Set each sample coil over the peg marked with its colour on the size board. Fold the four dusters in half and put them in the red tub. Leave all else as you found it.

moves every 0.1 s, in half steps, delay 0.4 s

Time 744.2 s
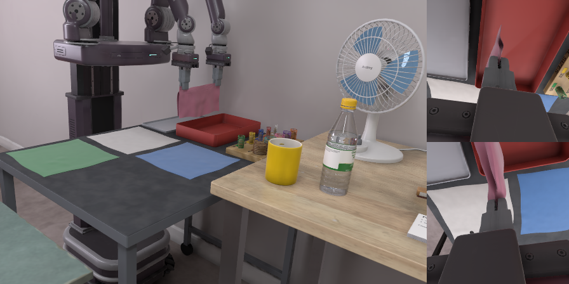C517 R476554598500600500579500438003e437438596 L507555637500600499578500438002e477435650

R510500520 L510498520
R505498515 L505498515502500499500
R501498506 L502498508
hold
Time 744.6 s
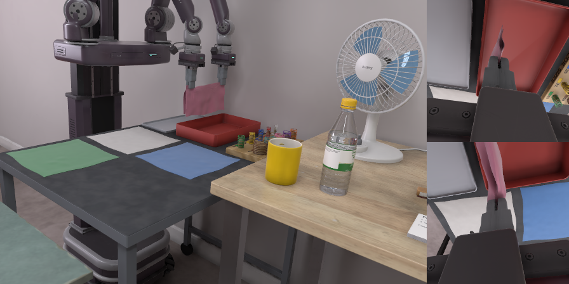C517 R481554606500600500579500438003e439440601 L512555645500600499578500438002e480436655

hold
hold
hold
L497498499
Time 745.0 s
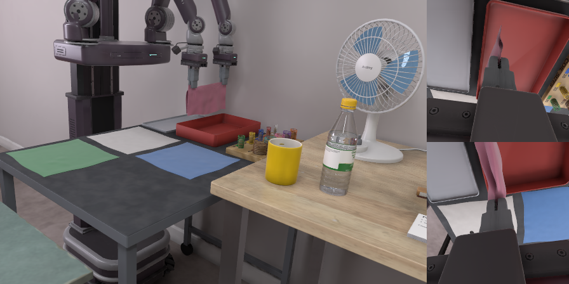C517 R483555609500600500579500438003e440442603 L513555648500600500579500438002e481436657

R496498497 L495498498
hold
hold
L497498499
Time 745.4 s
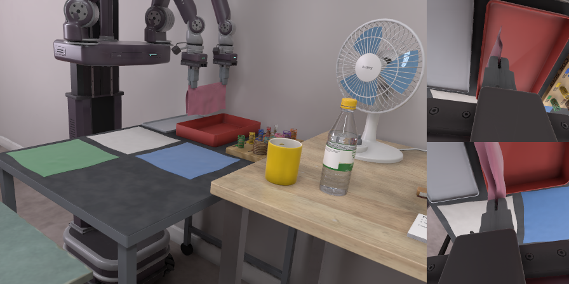C517 R483555609500600500579500438003e440442603 L513555648500600500579500438002e481436657

hold
hold
hold
hold
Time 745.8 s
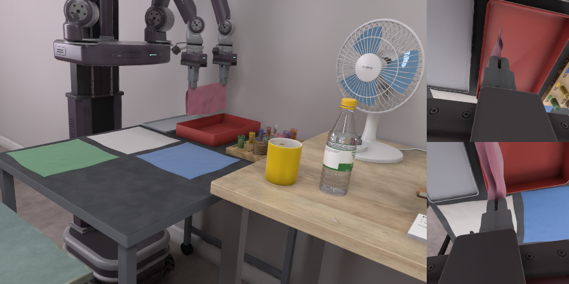C517 R483555608500600500579500438003e440442603 L513555647500600500579500438002e480436657

hold
hold
R496500500
R496508500 L496506500
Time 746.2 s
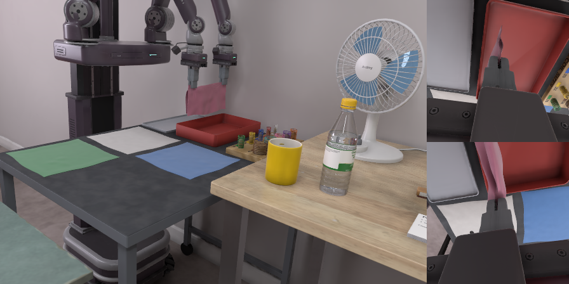C517 R483555608500600500579500438003e440442603 L513555647500600500579500438002e481436657

R496516500 L496516500
R496526502 L496526502
R496532502 L496532502
R496536500 L496536500
R497538499 L497538499
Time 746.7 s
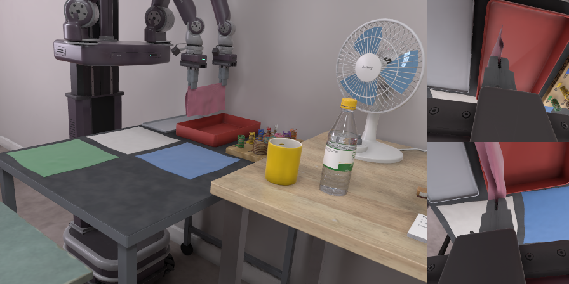C517 R482556608500600500579500438003e441442603 L513556647500600500579500438002e481436657

R502538495 L503536496
R509536491 L509536491
R515532486 L517532485
R521528480 L521526480
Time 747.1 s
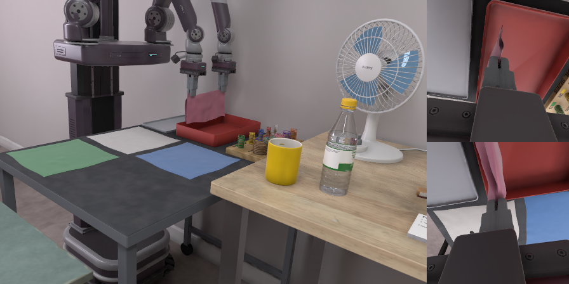C517 R482564609499600500579500438003e444447604 L513564648500600500579500438002e485441655

R523524479 L522524478
R523524479 L523524479
R523524479 L523524479
R523524479 L523524479
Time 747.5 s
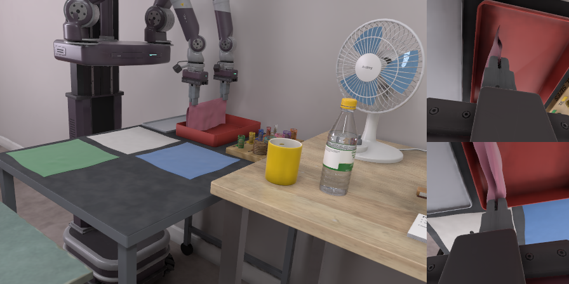C517 R485572606499600500579501438003e448454603 L516572645500600500579500438002e491448653

R523524479 L523522479
R523524479 L523524479
R523524479 L523524479
R523526479 L523524479
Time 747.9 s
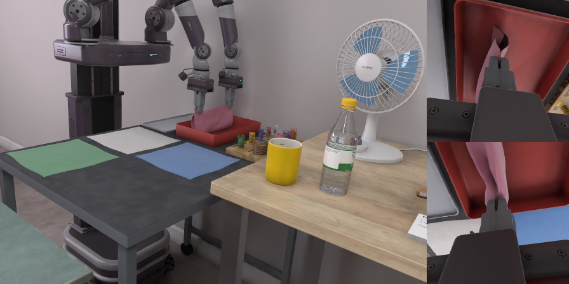C517 R491578602499600500579501438002e452461600 L521578641500600500579500438002e495455650

R523526479 L521524480
R521526480 L521526480
R521526480 L521526480
R521526480 L522526482
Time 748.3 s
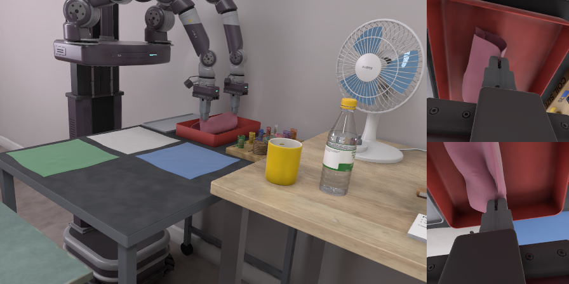C517 R497584597499600500579501438002e455468597 L527584636500600500579500438002e499462647

R521528480 L522526482
R520528481 L521526483
R519524484 L519524484
R515520486 L515520486
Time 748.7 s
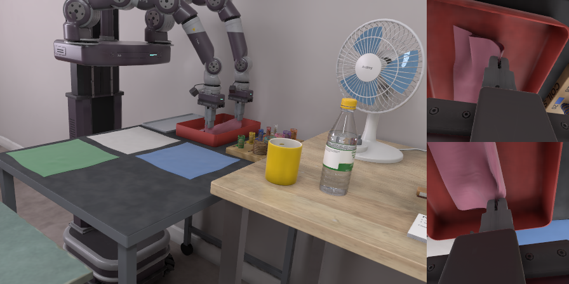C517 R502590593499600500579501438002e458477594 L533590632500600500579500438002e502469644

R511516490 L510514488
R507510492 L507510492
R502504495 L504504496
R499500498 L499500498
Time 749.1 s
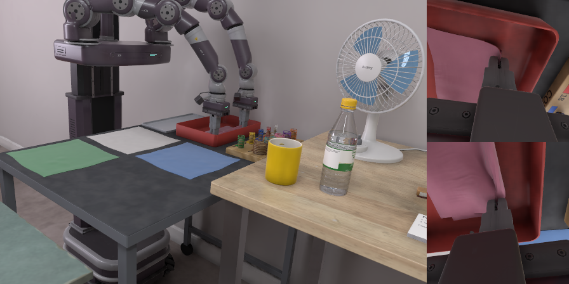C517 R507596589499600500579501438003e460486591 L538596628500600500579500438002e505477642

hold
hold
R497498499500500500518 L497498499500500500518
hold
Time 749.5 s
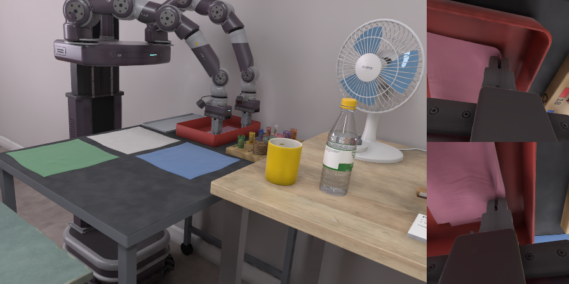C517 R509599587500600500579500438003e460491590 L540599627500600500579500438002e506481641

hold
hold
L496496502
R497492499 L498492501
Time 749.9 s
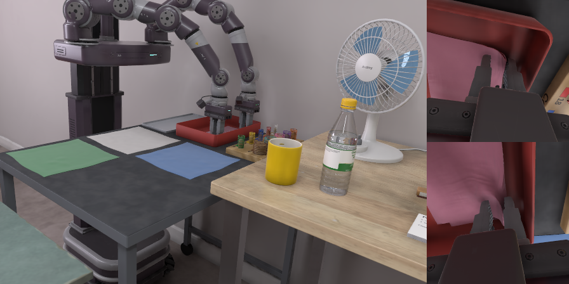C517 R509599587500600500579500438020e460491590 L539599626500600500579500438020e506481641

R499486498 L501484497
R501474497 L501474497
R499464498 L499464498
R496452500 L496452500
R491446505 L493444504
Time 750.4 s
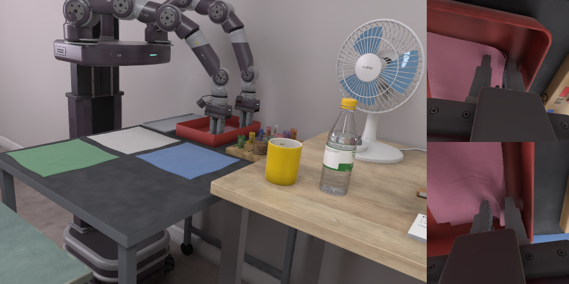C517 R509598587500600500579500438021e460491590 L539598627500600500579500438020e506481641

R491448505 L491448505
R493456504 L493456504
R494474501 L496474502
hold
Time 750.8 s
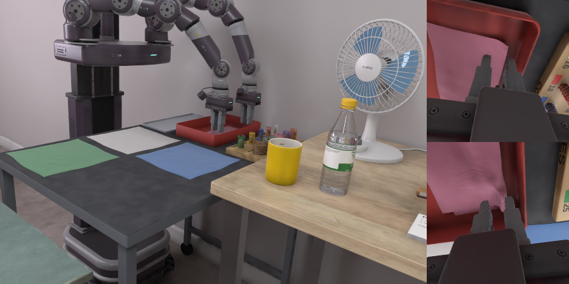C517 R509589587500600500579500438021e459484590 L540589626500600500579500438020e504474641

hold
L497498499
L495498498
R489498488 L488496486
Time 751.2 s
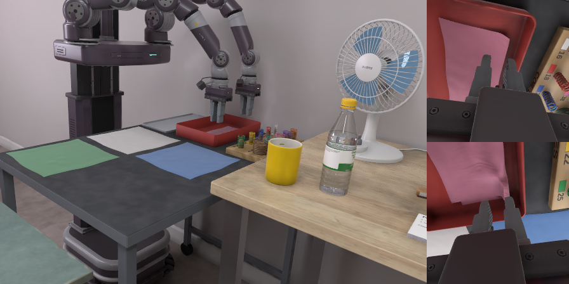C517 R508582588500600500579500438021e458476591 L539582627500600500579500438020e502467642

R481496471500500500503 L483496471500500500503
R473496455 L475496454
R467496443500500500507 L468496442500500500507
R459496427 L460496426
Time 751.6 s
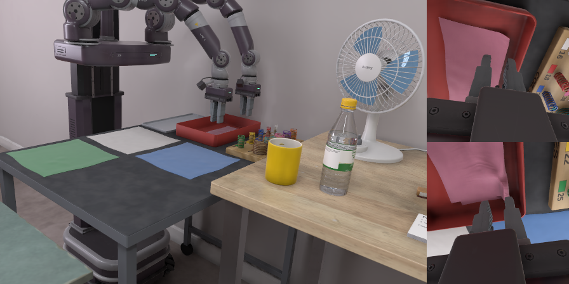C517 R508582588500600500579500438021e458476591 L538582627500600500579500438020e502467642

R452496414500500500503 L452494414498502501503
R449494412 L450494411
R449494412500502500504 L450494411500500500504
R451496413 L450494411500500500500
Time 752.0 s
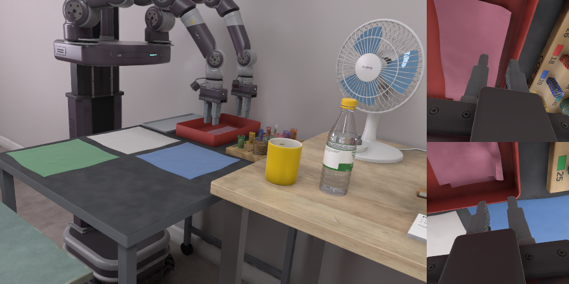C517 R502582577500600500579500438027e456472585 L533582616500600501579500438027e499466636

R450496411498500501503 L450494411498502501503
R450494411 L450496411
R450494413498502501504 L452496410498500501504
R449496412 L450496411
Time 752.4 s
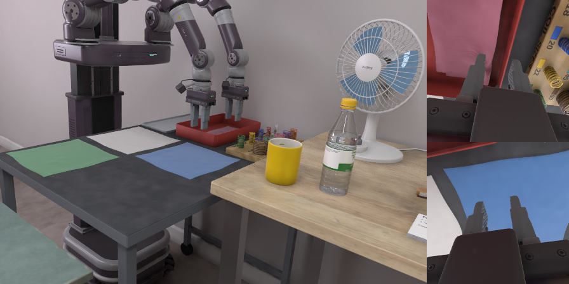C517 R491581557500600501578501438035e452468572 L523581596500600501578501438034e492467625

R450498411498500501503 L451496413497502499503
R453504416 L455504415
R459514427500502500500 L459514424
R473532451 L473532451
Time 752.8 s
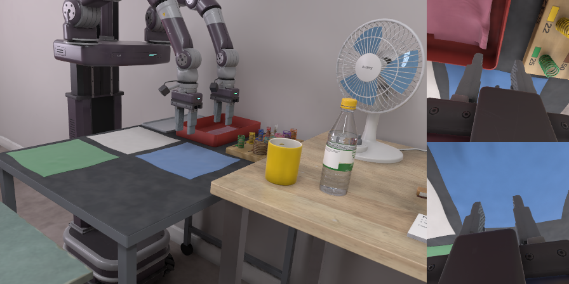C517 R481580537500600500578500437042e445467560 L512580576500600501578501437041e484470614

R487544479498500501500 L487544479498500501500
R497538495 L496540497
R501526502 L501528502
R499512503 L499512503
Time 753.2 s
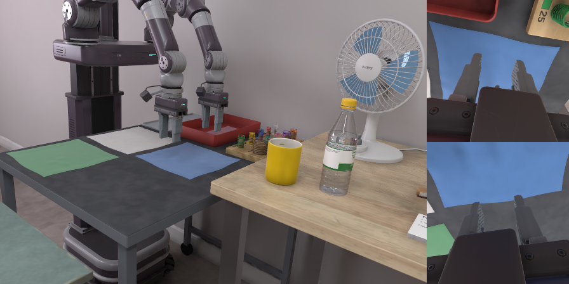C517 R472583520500600501577500437045e439469548 L503583558501600501577500437044e477478605

R499502503 L499502503
hold
hold
hold
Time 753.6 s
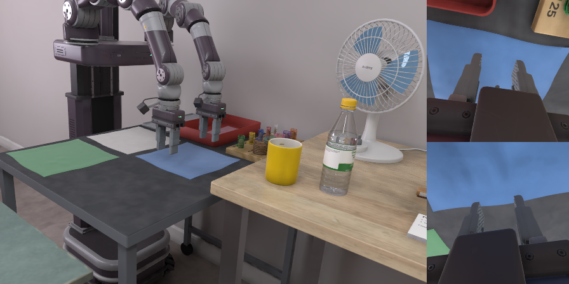C517 R471591518500600500578501437045e439477545 L502591557500600501577501437044e476487603

hold
R500498504 L500498504
R503496505 L502498504
R502496504
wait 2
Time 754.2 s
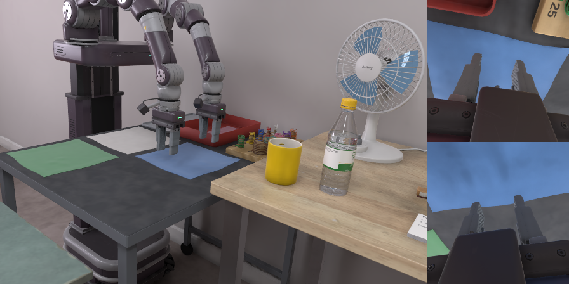C517 R471591518500600500578500437045e439477545 L502591557500600500577500437044e477487603

R499510503 L499508503
R497522504 L498520505
R499528503 L498528505
R499528503 L499528503
R499526503 L499526503
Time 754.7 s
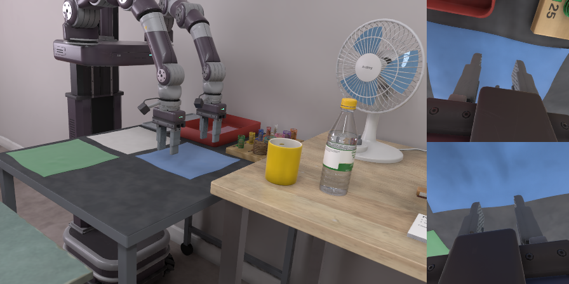C517 R471591518500600500578500437045e439477546 L503591557500600500577500437044e477487603

R499522503 L499524503
R499518503 L499518503
R499512503 L499514503
R499510503 L499510503
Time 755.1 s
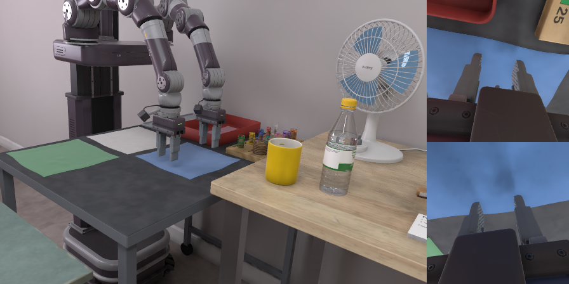C517 R471597519500600500578501437045e440482545 L503597557500600500577500437044e477492603

R498506501 L501506502
R498502501
L499500503
hold
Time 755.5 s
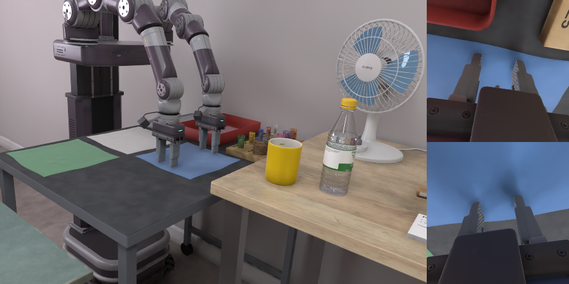C517 R471601519500600500578500437045e440487545 L503601558500600500577500437044e477497602

hold
hold
R499500503500500500495 L499500503500500500495
hold
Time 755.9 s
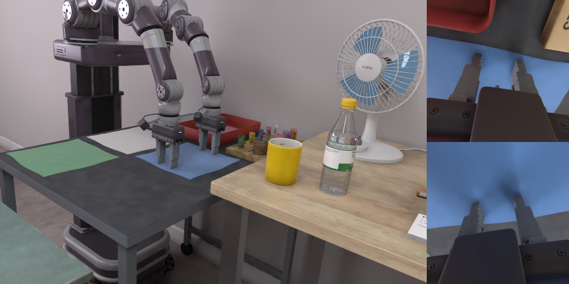C517 R471602519500600500578500437045e440488545 L503602557500600500577500437044e477498603

L499500503500500500497
R499498503500500500497
hold
hold
R498500501500500500496 L499500503500500500496
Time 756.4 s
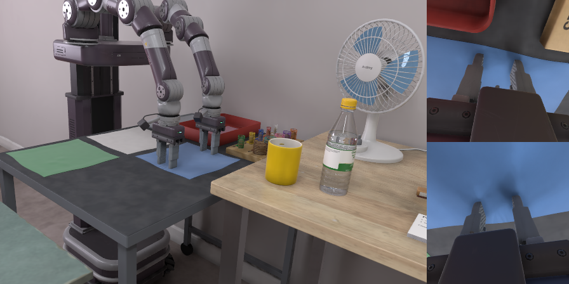C517 R471602519500600500578500437040e440488545 L503602557500600501577500437037e477498603

hold
L499500503500500500497
R501498502500500500494 L499500503500500500494
hold
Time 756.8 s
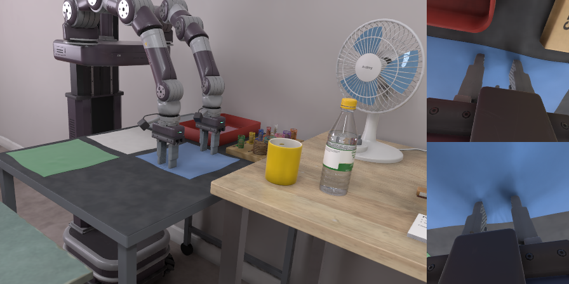C517 R471602519500600500578500437033e440488545 L503602557500600501577501437033e477498602

L499500503498500501497
hold
hold
hold
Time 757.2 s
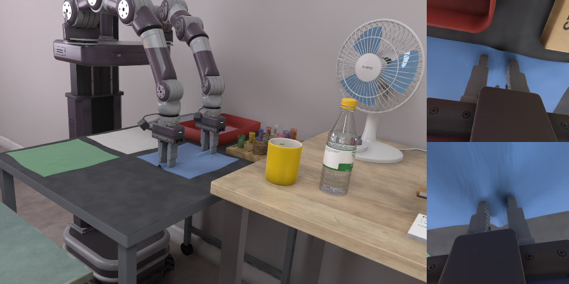C517 R471602519500600500578500437027e440488545 L503602557500600501577501437028e477499602

R498500501500500500494 L499500503499500498496
hold
L499500503500500500497
hold
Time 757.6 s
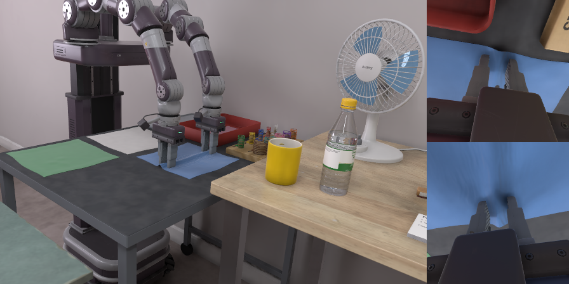C517 R471602519500600500578500437027e440488545 L503602557500600500577501437025e477498603

R499498503500500500494 L499500503500500500496
hold
hold
hold
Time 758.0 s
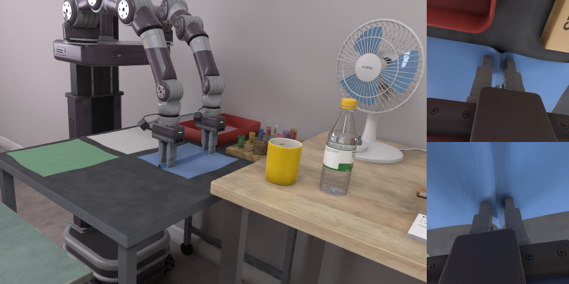C517 R471602519500600500578500437021e440488545 L503602557500600500577500437019e477498603

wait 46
R499500503500500500492 L499500503500500500492
R499500503500500500492 L499500503500500500492
L499500503500500500492
R498500501500500500495
hold
L499500503500502500495
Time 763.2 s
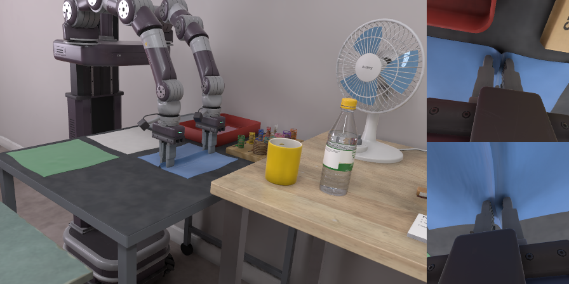C517 R471602519500600500578500437008e440488545 L503602557500600500578500437015e477498603

hold
hold
hold
hold
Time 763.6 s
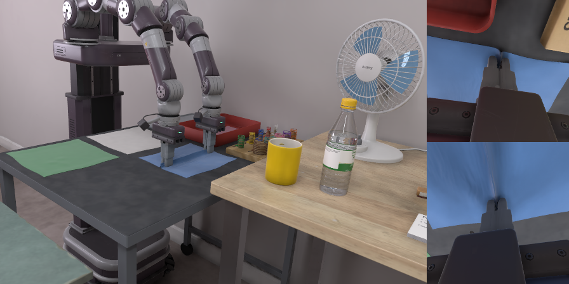C517 R471602519500600500578500437002e440488545 L503602558500600501578500437004e477498602

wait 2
R499492503 L499494503
R499484503 L497486504
R497474504 L497474504
R496466504 L496464504
R496456504 L494456505
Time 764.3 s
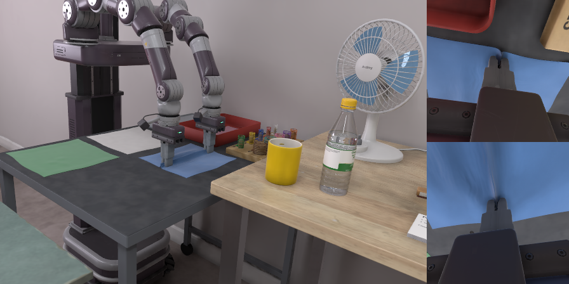C517 R471602519500600501578500437002e440488545 L503602558500600501577500436002e477498602

R494450505 L494450505
R494448505 L496446504
R494446505 L495446507
R494446505 L495446507
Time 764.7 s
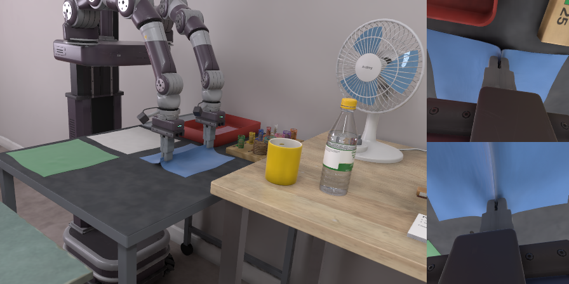C517 R471597519500600500578500437002e440483545 L502597558500600500577500436002e477493603

R494446505 L494446505
R494446505 L494446505
R496446504 L496446504
R496446504 L496446504
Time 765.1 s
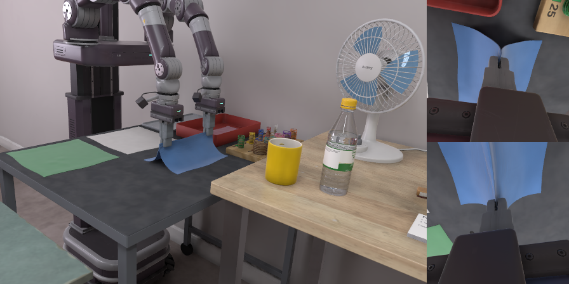C517 R470585520500600500578500437002e438472546 L501585559500600500577500436002e476482603

R494446505 L495446507
R494446505 L495446507
R494446505 L494446505
R494452505 L494452505
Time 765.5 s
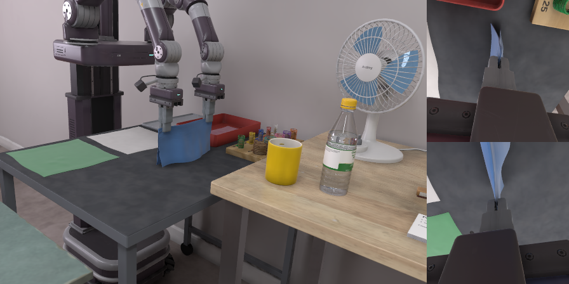C517 R469573520500600500578500437002e435462549 L500573559500600500577500436002e475472605

R496460504 L496458504
R496470504 L498468505
R497476504 L498476505
R497486504 L499486503
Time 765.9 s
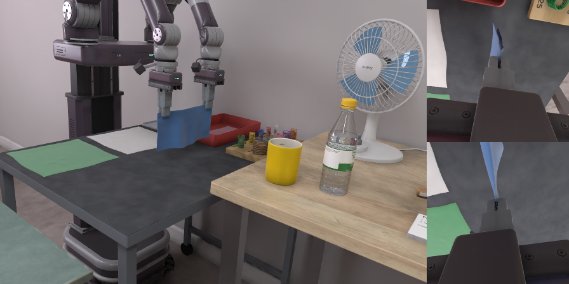C517 R468562521500600500578500437002e432453551 L499562560500600500577500436002e473462608

hold
hold
hold
hold
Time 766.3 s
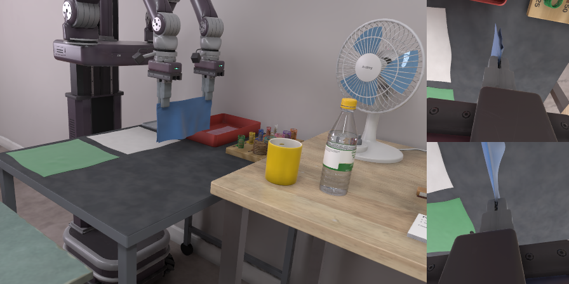C517 R467556521500600501578500437002e430448553 L499556560500600500577500436002e472457610

hold
hold
hold
hold
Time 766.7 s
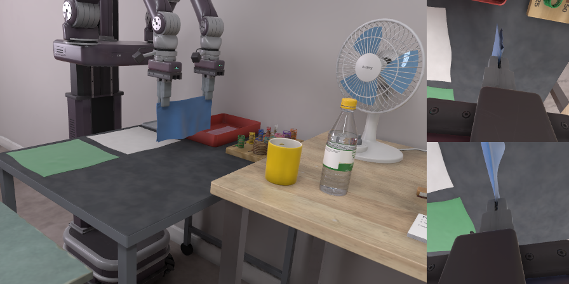C517 R467556521500600501578500437002e430448553 L499556560500600501577500436002e472457610

hold
hold
hold
hold
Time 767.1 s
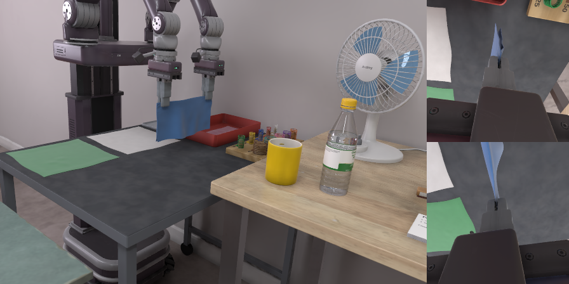C517 R467556521500600501578500437002e430448553 L499556560500600501577500436002e472457610

hold
hold
hold
hold
